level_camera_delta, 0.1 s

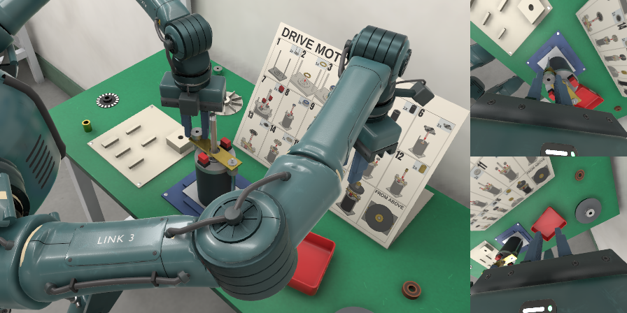R 178 541 489, -1 100 -1, 45 0 -89, 26. L -74 618 655, 0 100 0, 99 0 -15, 23. Base. Camera 1587, 0 73 69, 100 0 0

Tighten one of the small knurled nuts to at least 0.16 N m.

R500500500 L501500500501557500477
